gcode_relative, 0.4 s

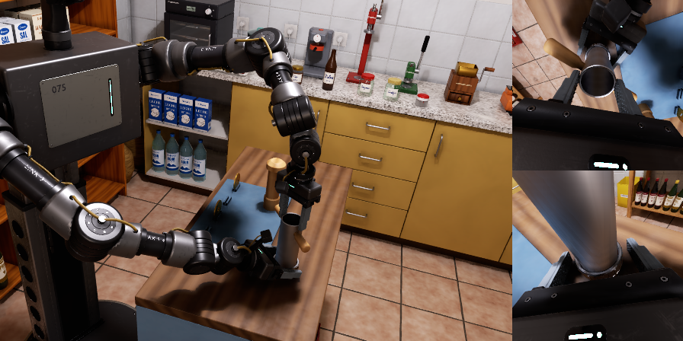R 627 232 19, 38 83 -40, 91 -41 0, 93. L 626 230 163, 0 -1 -100, -98 20 0, 59. Camera 1050 -615 825, -47 73 -49, 80 59 9

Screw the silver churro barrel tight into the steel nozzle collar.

T1 G91 G1 X-1.2 Y-0.3 Z0.9 A0.0 B0.0 C0.0 S58.0
T2 G91 G1 X-0.5 Y-0.8 Z3.8 A0.0 B-0.1 C-0.8 S45.2
